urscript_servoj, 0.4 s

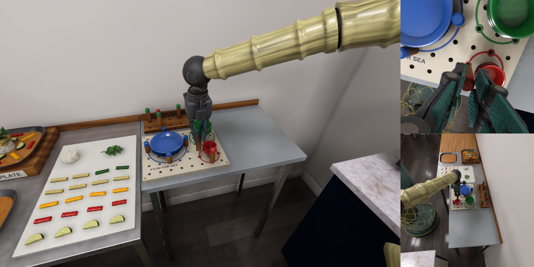R joints 129 27 55 110 -61 -68 56, 664 -38 117, 0 -1 -100, 17 -98 1, 15. Torso joints 567. Base. Head -4 39. Camera 136 -7 549, 77 -5 -63, -7 -100 0
servoj([2.2470, 0.4779, 0.9637, 1.9241, -1.0631, -1.1785, 0.9823])
rq_move(220)
set_torso([0.567])
set_base([0.000, 0.000, 0.0000])
set_head([-0.0702, 0.6809])

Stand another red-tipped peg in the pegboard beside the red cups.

servoj([2.2274, 0.4747, 0.9466, 1.9384, -1.0888, -1.1480, 0.9966])
rq_move(255)
set_torso([0.569])
